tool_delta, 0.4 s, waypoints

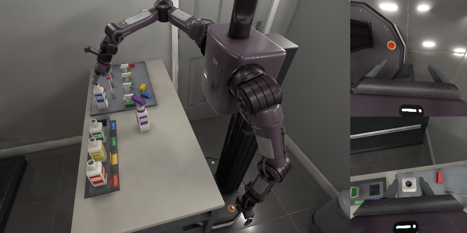R -443 580 904, -55 83 -12, -19 1 98, 56. L 383 1180 420, 1 100 0, 20 0 -98, 110. Base. Camera 1625, 0 69 72, 100 0 0

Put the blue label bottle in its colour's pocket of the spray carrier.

R498500503500500500500 L500500500500500500500 B500500500
